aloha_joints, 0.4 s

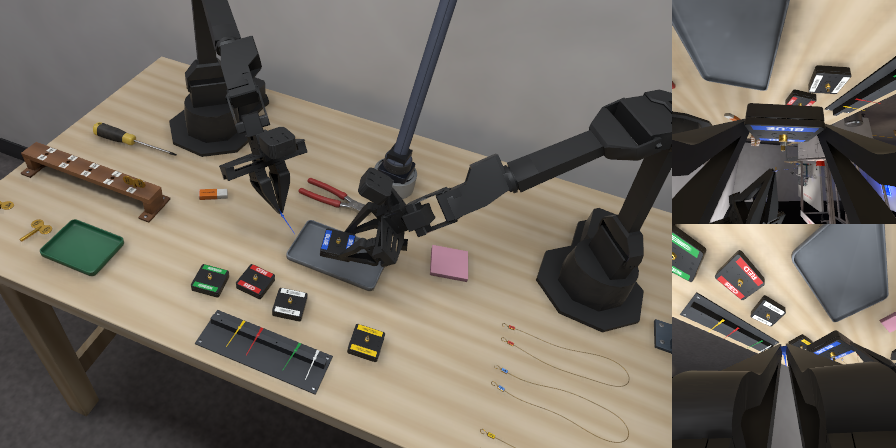R joints 48 2 106 14 39 -19, 349 -100 167, 26 51 -82, -87 50 4, 4. L joints 54 10 110 49 19 -60, 324 27 126, 22 -71 -66, 95 30 0, 55. Camera 932 249 849, -64 -26 -72, -46 88 9
[0.937, 0.174, 1.927, 0.848, 0.331, -1.046, 0.83, 0.842, 0.033, 1.849, 0.244, 0.679, -0.338, 0.06]

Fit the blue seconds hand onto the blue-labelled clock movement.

[0.942, 0.179, 1.918, 0.825, 0.330, -1.027, 0.68, 0.912, 0.017, 1.834, 0.390, 0.659, -0.525, 0.00]
